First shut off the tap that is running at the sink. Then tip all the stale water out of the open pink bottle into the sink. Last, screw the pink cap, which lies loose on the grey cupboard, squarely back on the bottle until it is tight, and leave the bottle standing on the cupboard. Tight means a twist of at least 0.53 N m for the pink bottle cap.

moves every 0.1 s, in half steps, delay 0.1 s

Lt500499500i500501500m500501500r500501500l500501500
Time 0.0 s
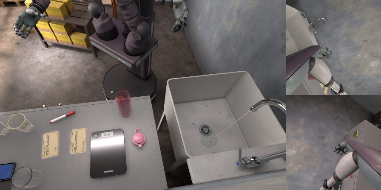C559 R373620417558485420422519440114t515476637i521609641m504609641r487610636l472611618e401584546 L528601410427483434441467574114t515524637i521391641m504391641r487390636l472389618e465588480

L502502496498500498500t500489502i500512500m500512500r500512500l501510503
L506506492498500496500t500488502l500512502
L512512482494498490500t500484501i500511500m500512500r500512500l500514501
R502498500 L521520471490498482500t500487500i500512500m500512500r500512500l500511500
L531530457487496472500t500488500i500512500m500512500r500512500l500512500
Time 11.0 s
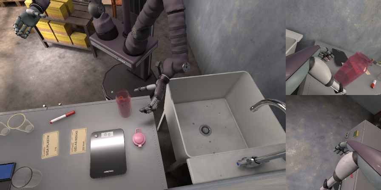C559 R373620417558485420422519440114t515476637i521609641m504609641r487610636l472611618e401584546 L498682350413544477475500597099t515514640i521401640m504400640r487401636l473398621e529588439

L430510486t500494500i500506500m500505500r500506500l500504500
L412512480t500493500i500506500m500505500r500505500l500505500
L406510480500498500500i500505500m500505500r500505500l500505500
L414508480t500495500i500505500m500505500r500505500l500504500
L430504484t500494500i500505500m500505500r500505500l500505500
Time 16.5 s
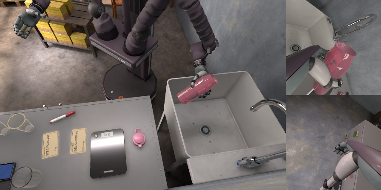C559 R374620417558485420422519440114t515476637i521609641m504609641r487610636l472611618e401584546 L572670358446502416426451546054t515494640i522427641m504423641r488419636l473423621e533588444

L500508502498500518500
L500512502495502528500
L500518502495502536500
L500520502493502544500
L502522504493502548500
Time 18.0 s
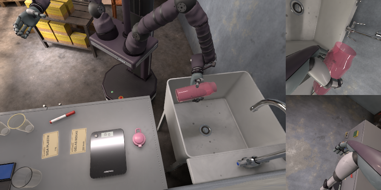C559 R374620417558485420422519440114t515476637i521609641m504609641r487610636l472611618e401584546 L575677359462452421480421557054t517494640i522427641m504422641r487419636l472423621e551602433

L504492502491500542500
L504488502491500542500
L506484502491500540500
L508482504491500542500
L508480504491500542500
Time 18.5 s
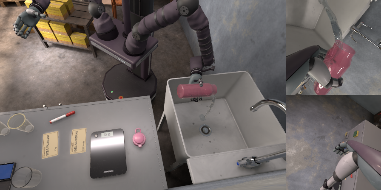C559 R374620417558485420422519440114t515476637i521609641m504609641r487610636l472611618e401584546 L577674359478439424501422562054t518493640i522427641m504422641r487419636l472423621e554605433

L510480504491502544500
L512480504491502544500
L512482504491500542500
L512486504493500538500
L510488504495500530500
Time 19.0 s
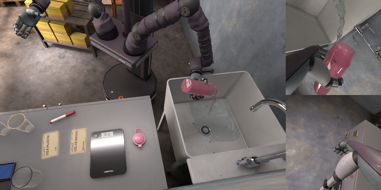C559 R374620417558485420422519440114t515476637i521609641m504609641r487610636l472611618e401584546 L580671360496431428523429567054t518493640i522427641m504422641r487419636l472423621e555606433

L506490504495500520500
hold
hold
hold
L500498502
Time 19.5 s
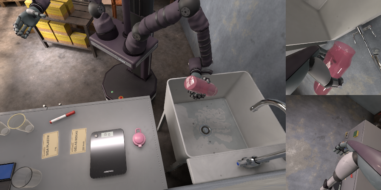C559 R374620417558485420422519440114t515476637i521609641m504609641r487610636l472611618e401584546 L582670360502430429529433568054t518493640i522427641m504422641r487419636l472423621e556606433

hold
hold
hold
hold
hold
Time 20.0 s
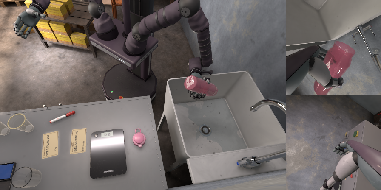C559 R374620417558485420422519440114t515476637i521609641m504609641r487610636l472611618e401584546 L582670360502430429529433568054t518493640i522427641m504422641r487419636l472423621e556606433

hold
hold
hold
hold
hold
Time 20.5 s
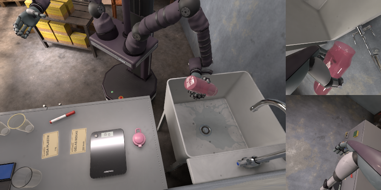C559 R374620417558485420422519440114t515476637i521609641m504609641r487610636l472611618e401584546 L582670360502430429529433568054t518493640i522427641m504422641r487419636l472423621e556606433

hold
Rt500501500i500499500r500497500l500498501 L498498500500500498500
Rt500508503i500495501m500497500 L496500500502500494500
Rt500502501i500497500 L494504500502500484500
Ri500499500 L494508500505500476500
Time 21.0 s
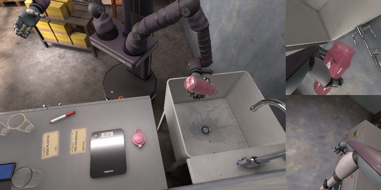C559 R374620417558485420422519440111t515480639i521605641m504607641r487607636l472609619e401584546 L581670360501430429527431567054t518493640i522427641m504422641r487419636l472423621e556606433

L492512500507500466500
L490514500509500458500
L488514500509498454500
L486514500511498450500
L484514500511498450500
